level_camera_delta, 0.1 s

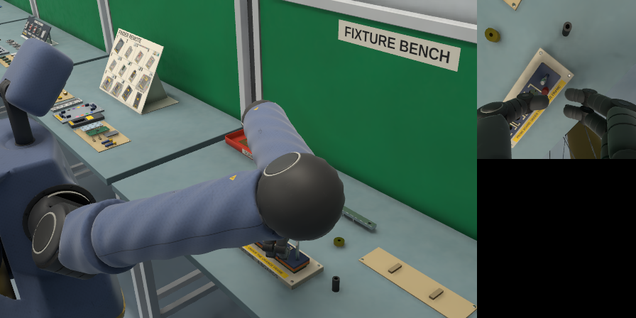R 62 835 1042, 0 100 0, -32 0 -95, 24, tips 0 -23 158, 15 22 159, -15 23 159. Base. Camera 927, -3 49 87, 100 5 0

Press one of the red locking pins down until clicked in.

R501505500500500500494t500501500i500499500m500499500 B500500500
